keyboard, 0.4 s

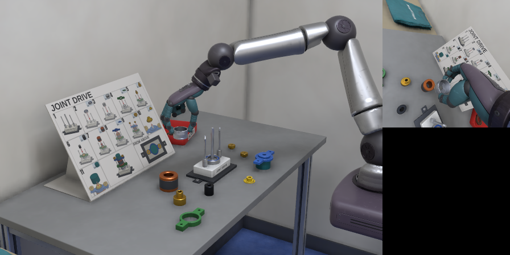R -31 562 1505, -1 100 0, -100 -1 -4, 38, tips 15 21 124, 23 74 125, 6 73 125, -11 42 56, -22 42 51. Base. Camera 749, 0 35 94, 100 0 0

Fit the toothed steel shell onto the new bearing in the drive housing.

> d55 r9 w60 x15
